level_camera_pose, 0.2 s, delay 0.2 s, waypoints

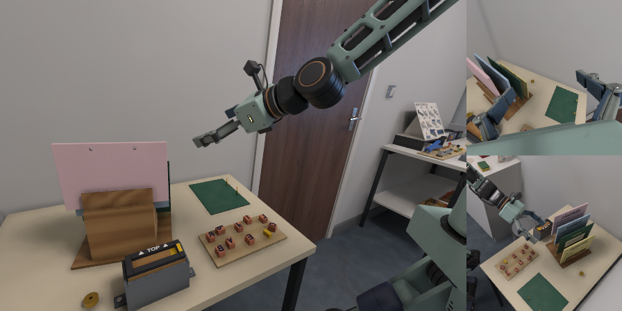R -44 127 545, -69 45 57, 46 -34 82, 138. Base. Camera 433, 2 35 94, 100 -7 0
R489532386431545557546466582138 B500500500

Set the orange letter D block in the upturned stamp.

R499559384440573532513469594138
